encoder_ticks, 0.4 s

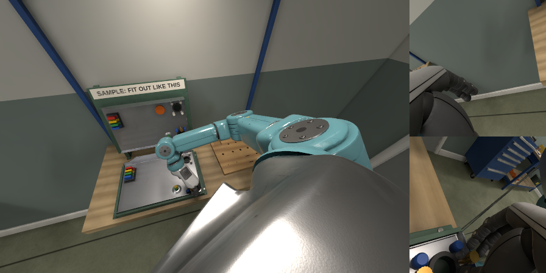R joints 49 42 -75 99 88 -98 -122, 289 -214 56, 2 3 -100, -100 5 -2, 23, tips 14 27 124, 24 65 125, 6 66 125. L joints 11 65 -5 144 49 -88 49, 362 302 255, 0 0 -100, -100 0 0, 96, tips 15 12 123, 21 -106 124, 4 -106 125. Torso joints 436. Base. Head -50 46. Camera 84 -61 634, 45 -53 -72, -76 -65 0
2609,2526,1197,3179,3047,929,659,23,14,27,124,24,65,125,6,66,125,2169,2790,1990,3685,2601,1043,2607,96,15,12,123,21,-106,124,4,-106,125,436,0,0,2048,1481,2572

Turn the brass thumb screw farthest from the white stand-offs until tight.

2607,2527,1198,3180,3047,930,659,15,15,31,124,24,60,125,6,62,125,2169,2790,1990,3685,2601,1043,2607,96,15,12,123,21,-106,124,4,-106,125,436,0,0,2048,1482,2572
